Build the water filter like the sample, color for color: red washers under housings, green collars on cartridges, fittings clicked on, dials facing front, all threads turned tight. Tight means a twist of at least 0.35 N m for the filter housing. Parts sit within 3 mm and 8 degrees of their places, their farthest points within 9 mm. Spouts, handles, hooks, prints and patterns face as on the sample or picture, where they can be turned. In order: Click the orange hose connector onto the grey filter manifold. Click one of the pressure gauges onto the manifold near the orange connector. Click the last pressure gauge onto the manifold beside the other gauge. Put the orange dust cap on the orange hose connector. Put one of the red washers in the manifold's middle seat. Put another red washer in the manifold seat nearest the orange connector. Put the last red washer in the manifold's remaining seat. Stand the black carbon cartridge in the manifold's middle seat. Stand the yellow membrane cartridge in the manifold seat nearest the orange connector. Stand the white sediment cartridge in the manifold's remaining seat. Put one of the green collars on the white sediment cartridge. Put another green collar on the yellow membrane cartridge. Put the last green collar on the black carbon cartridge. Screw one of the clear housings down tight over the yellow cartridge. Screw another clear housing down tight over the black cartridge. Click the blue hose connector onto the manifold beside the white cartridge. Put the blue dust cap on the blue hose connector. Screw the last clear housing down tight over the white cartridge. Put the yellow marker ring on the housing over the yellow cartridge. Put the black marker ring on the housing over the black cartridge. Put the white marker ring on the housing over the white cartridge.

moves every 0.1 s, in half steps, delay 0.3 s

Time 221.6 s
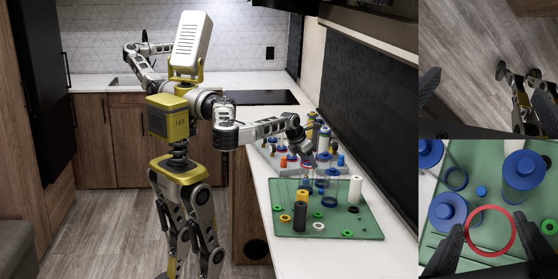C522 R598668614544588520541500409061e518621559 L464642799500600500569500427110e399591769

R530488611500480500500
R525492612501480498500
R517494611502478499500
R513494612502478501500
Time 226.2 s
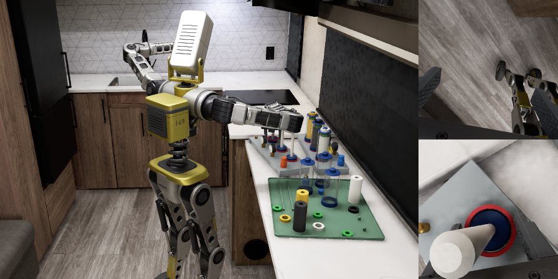C522 R580699746512588546596500474061e584643650 L464642799500600500568500427110e399591769

R500508500
hold
hold
hold
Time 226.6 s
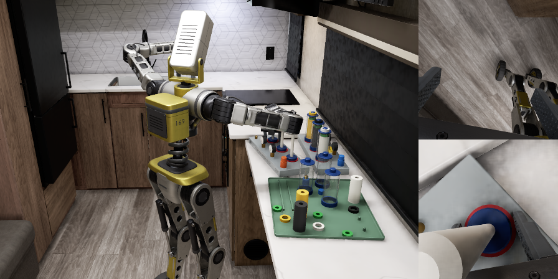C522 R580702746512588546596500474061e584644650 L464642799500600500568500427110e399591769

R500500500500500500514
hold
hold
hold
R500490500
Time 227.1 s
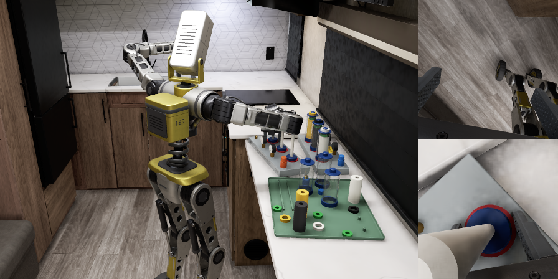C522 R580702746512588546596500474075e584644650 L464642799500600500568500427110e399591769

R500474500
R500446500e508468500
R501418498
R502398494500502500500
R502392486498504499500
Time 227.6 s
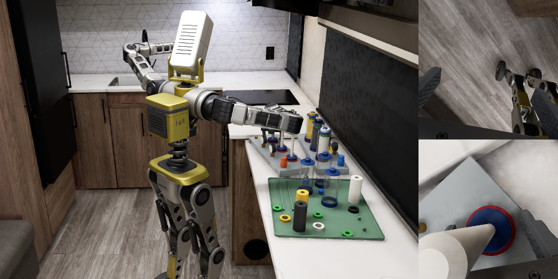C522 R580699746512588546596500474075e584641650 L464642799500600500568500427110e399591769

R505394470498510499500
R507404450498518501500
R511424428495524503500
R515448406493532504500
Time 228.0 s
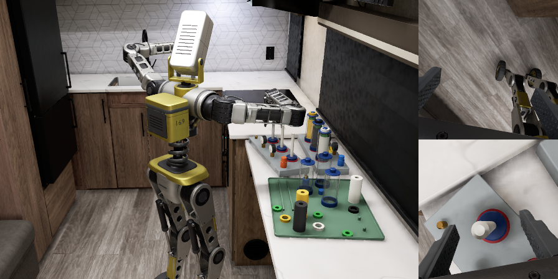C522 R580677744514588545596500471075e587631647 L464642799500600500568500427110e399591769

R519470395493536504500
R519490389493538504500
R519500389492538506500e497490420
R519506389491540508500e489492419
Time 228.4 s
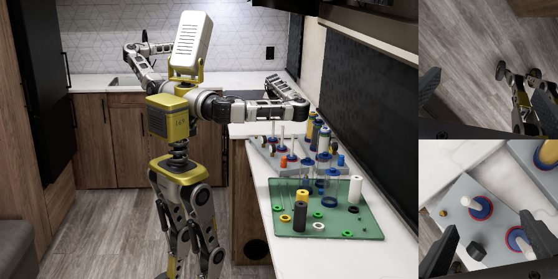C522 R583662727521590539588500453075e588625634 L464642799500600500568500427110e399591769

R517508388492540506500e485496418
R515510388492538506500e478498412
R515508388494538507500
R513510387495538509500
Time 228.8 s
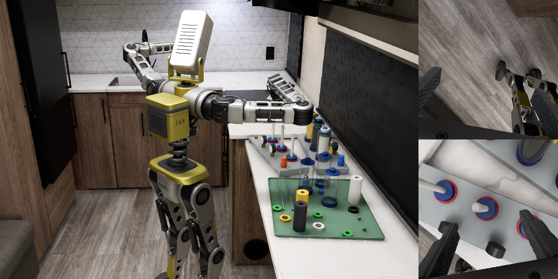C522 R587662703526593527571500430075e586623616 L464642799500600500569500427110e399591769

R510510388495538509500
R506508389495538509500
R504508388496538507500
R504508388496538507500
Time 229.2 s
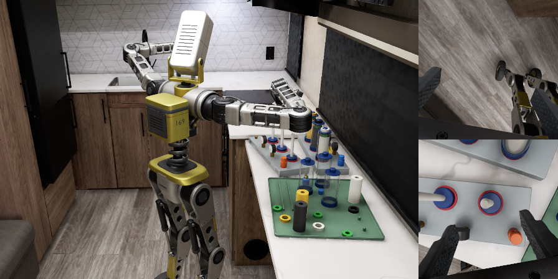C522 R590663679527595516549501413075e579623597 L464642799500600500568500427110e399591769

R501508390495538509500
R500508389497538510500
R496508388500538508500
R493508389500538508500e411498442
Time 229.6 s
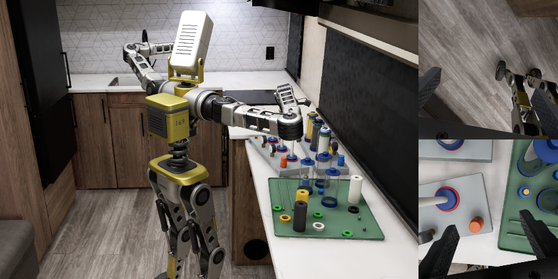C522 R591665655525597506522500403075e565623579 L464642799500600500568500427110e399591769

R491508391500538508500e413502455
R491508391500538508500e408502458
R489510390500538508500e410498467
R486514392502538509500e412502474
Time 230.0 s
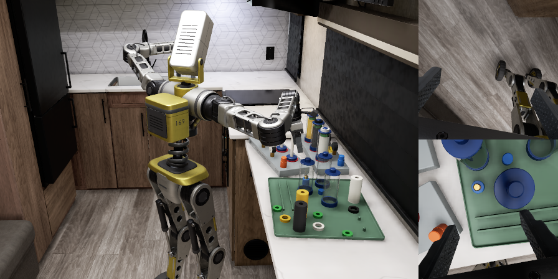C522 R589667631519598499494501400075e545622566 L464642799500600500568500427110e399591769

R486518394502536509500e420500482
R484524393502536507500e420504487
R482528392502538507500
R481530394504538507500
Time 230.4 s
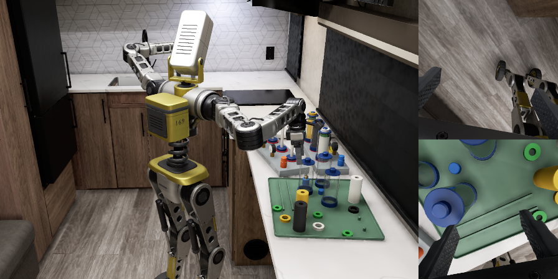C522 R587669607512599496466500406075e526622560 L464642799500600500569500427110e399591769

R481528394504538507500
R481528394504538507500e460506501
R482528401505536506500e468512501
R484526412503532503500e477508499
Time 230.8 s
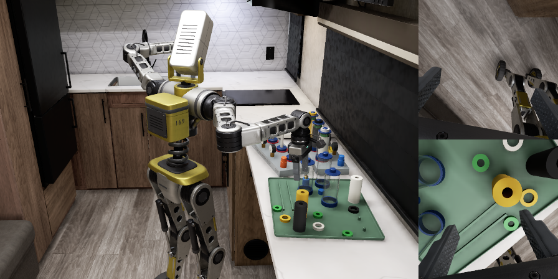C522 R583675584506600496441501419075e512622559 L464642799500600500569500427110e399591769

R489518432503524503500e489502501
R492512456501516502500e498502501
R497506476499508502500e500502500
hold
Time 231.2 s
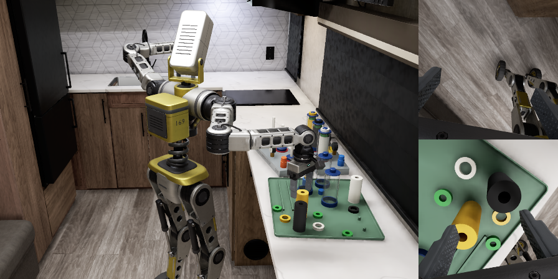C522 R579681564501600499423500436075e507624559 L464642799500600500568500427110e399591769

R501500498
R500500500500500500500
hold
R500506500500500500481
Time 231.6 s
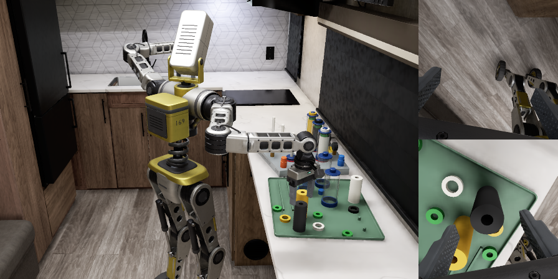C522 R579682559500600500420500441075e507624559 L464642799500600500568500427110e399591769

R502516501
R502530501
R502542501
R500542500
R500530500e502516501
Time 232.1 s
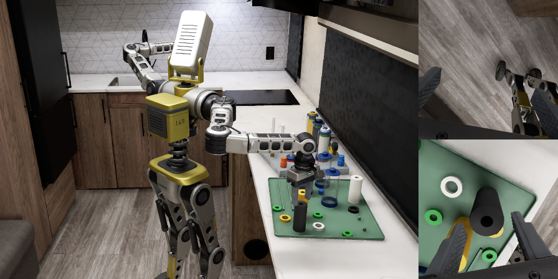C522 R579685559500600500419500441056e507625559 L464642799500600500568500427110e399591769

R500516500
hold
R500502500
hold
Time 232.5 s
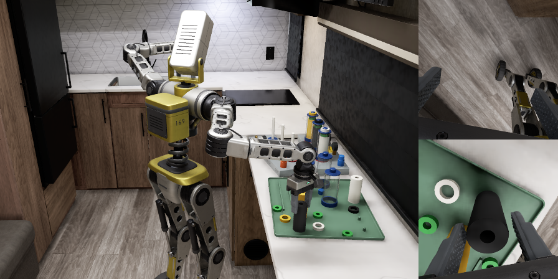C522 R579692559500600500420500441056e508628559 L464642799500600500568500427110e399591769

hold
R500500500500500500481
hold
hold
hold
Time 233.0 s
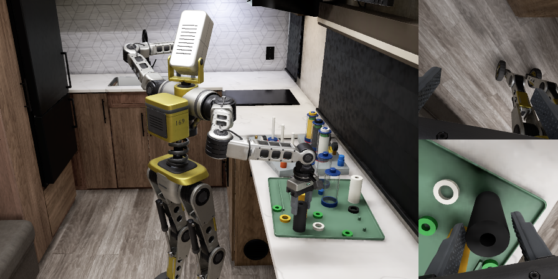C522 R579693559500600500419500441053e508628559 L464642799500600500568500427110e399591769

R500490500
R499474502500500500490
R500446506500498500500
R498416512500496500500e496476499
R499398518500494500500e496474501 Le500500500
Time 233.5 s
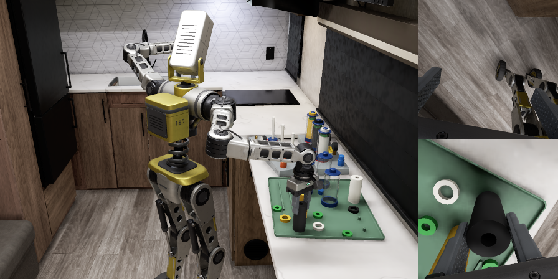C522 R579691559500600500419500441044e507627559 L464642799500600500568500427110e399591769

R498394529500492500500e502472501
R496408547500488500500
R494432569500482500500
R493456588502476501500
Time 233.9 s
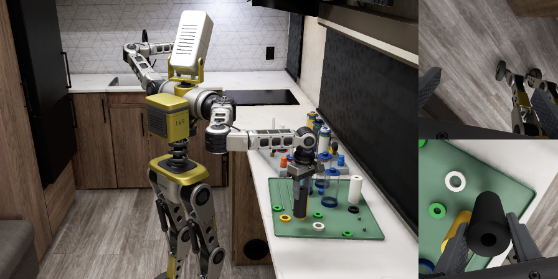C522 R579673562500600500422500438044e507621559 L464642799500600500569500427110e399591769

R491472602502472501500
R487482607502468501500e530504498
R486486611500468500500
R488486611500470500500
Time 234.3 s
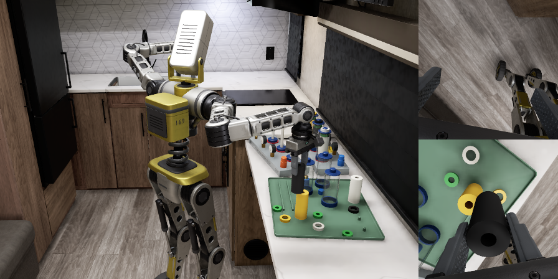C522 R577660578500600500432500427044e510617559 L464642799500600500569500427110e399591769

R490486612502470501500e563480506
R492486612502468501500e572476509
R492486612502468501500
R496484612502468501500
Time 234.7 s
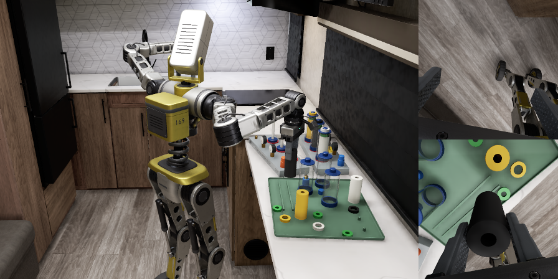C522 R574657602500600499450499413044e520616559 L464642799500600500569500427110e399591769

R499484610502470501500
R502486611502470501500
R506486612500470500500
R510486614500468500500
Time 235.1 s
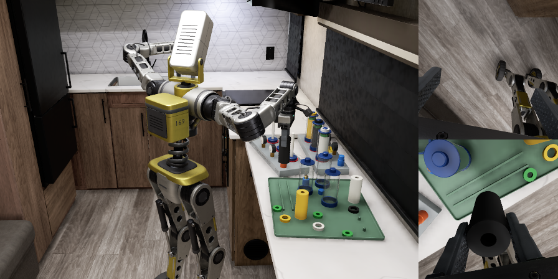C522 R573653626500600500472500404044e543614565 L464642799500600500568500427110e399591769

R513484612502468501500e624546616
R515484611502470501500e601536624
R517484610500470500500e577514621 Le501498498
R519486610500468500500e559496616
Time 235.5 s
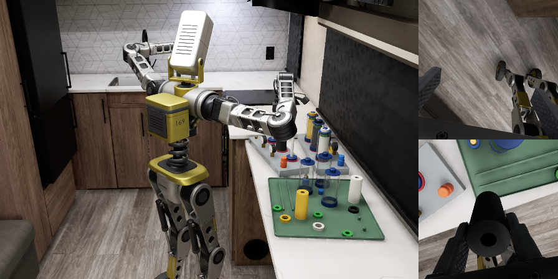C522 R574650650500600500495500400044e572623586 L464642799500600500568500427110e399591769

R522484609501468498500e543484609 Le501498498
R522488609502468501500e529472600 Le500500500
R524490609502468501500e519462591
R523494611502468499500e510452586
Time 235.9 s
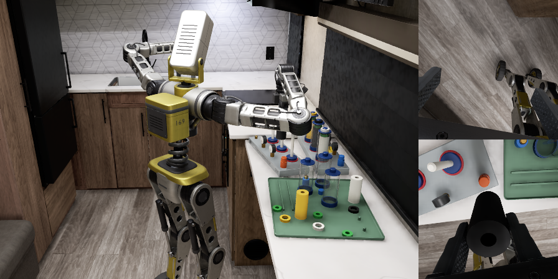C522 R578647673499600499518499402044e585623612 L464642799500600500569500427110e399590768

R523498611502468499500e502448586
R522502602502470501500e495452580
R519506591502474501500e490460574
R514510571502480499500
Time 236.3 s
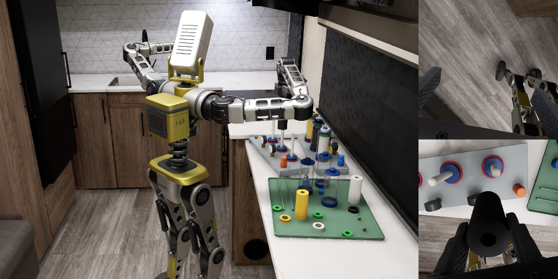C522 R583646697499600499540499408044e588614632 L464642799500600500569500427110e399590769

R509510547502486499500
R505506525
hold
hold
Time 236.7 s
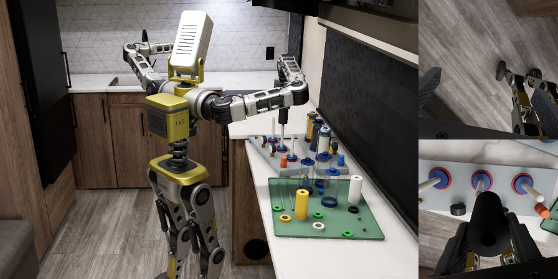C522 R586647714500600499555499417044e586609645 L464642799500600500568500427110e399590769

hold
R502508501
R501518502500498500500
R501528502
